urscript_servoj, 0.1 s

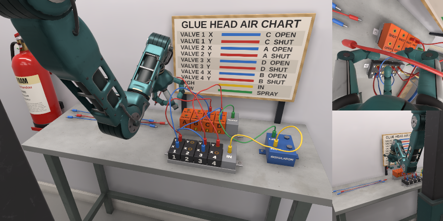R joints 5 19 110 21 -113 91, 518 -60 144, 27 -38 -88, -8 -92 37, 38, tips 0 -28 136, 24 14 137, -23 14 136. Torso joints 767. Base. Camera -189 -326 534, 80 35 -48, 37 -93 -5
servoj([0.0905, 0.3270, 1.9167, 0.3583, -1.9724, 1.5861])
rq_move(189)
set_thumb([0.000, -0.028, 0.136])
set_index([0.024, 0.014, 0.137])
set_middle([-0.023, 0.014, 0.136])
set_torso([0.767])
set_base([0.000, 0.000, 0.0000])

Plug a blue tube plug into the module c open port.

servoj([0.0730, 0.3054, 1.9488, 0.4051, -1.9619, 1.5383])
set_base([0.000, 0.000, 0.0021])
